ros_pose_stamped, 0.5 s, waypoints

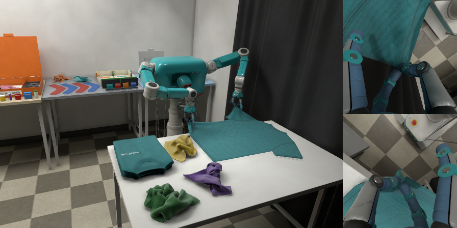R 350 -40 859, 0 1 -100, -1 100 1, 0, tips 0 -7 121, 75 0 122, 0 6 121, -75 0 122. L 245 437 888, 0 0 -100, 0 -100 0, 0, tips 0 6 121, 75 0 122, 0 -6 120, -76 0 122. Base. Camera 1865 -792 1615, -86 34 -39, 36 93 3
right_pose: {position: {x: 0.3498, y: -0.0396, z: 0.8588}, orientation: {x: 0.006, y: -1.000, z: -0.003, w: 0.000}}
right_gripper: {position: 0.0002}
right_thumb: {thumb_x: 0.0000, thumb_y: -0.0072, thumb_z: 0.1209}
right_index: {index_x: 0.0754, index_y: 0.0000, index_z: 0.1220}
right_middle: {middle_x: 0.0000, middle_y: 0.0065, middle_z: 0.1209}
right_ring: {ring_x: -0.0754, ring_y: 0.0000, ring_z: 0.1220}
left_pose: {position: {x: 0.2447, y: 0.4370, z: 0.8881}, orientation: {x: 1.000, y: -0.001, z: -0.002, w: 0.002}}
left_gripper: {position: 0.0000}
left_thumb: {thumb_x: 0.0000, thumb_y: 0.0057, thumb_z: 0.1206}
left_index: {index_x: 0.0752, index_y: 0.0000, index_z: 0.1222}
left_middle: {middle_x: 0.0000, middle_y: -0.0064, middle_z: 0.1203}
left_ring: {ring_x: -0.0764, ring_y: 0.0000, ring_z: 0.1218}
base: {forward: 0.0000, left: 0.0000, turn_left: 0.000}

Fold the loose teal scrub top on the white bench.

right_pose: {position: {x: 0.3681, y: -0.0403, z: 0.8779}, orientation: {x: 0.006, y: -1.000, z: -0.003, w: 0.000}}
right_gripper: {position: 0.0000}
right_thumb: {thumb_x: 0.0000, thumb_y: 0.0115, thumb_z: 0.1071}
right_index: {index_x: 0.0753, index_y: 0.0000, index_z: 0.1221}
right_middle: {middle_x: 0.0000, middle_y: -0.0214, middle_z: 0.0980}
right_ring: {ring_x: -0.0753, ring_y: 0.0000, ring_z: 0.1221}
left_pose: {position: {x: 0.2879, y: 0.4369, z: 0.9455}, orientation: {x: 1.000, y: -0.001, z: -0.003, w: 0.002}}
left_thumb: {thumb_x: 0.0000, thumb_y: -0.0120, thumb_z: 0.1076}
left_index: {index_x: 0.0751, index_y: 0.0000, index_z: 0.1223}
left_middle: {middle_x: 0.0000, middle_y: 0.0196, middle_z: 0.0983}
left_ring: {ring_x: -0.0756, ring_y: 0.0000, ring_z: 0.1223}
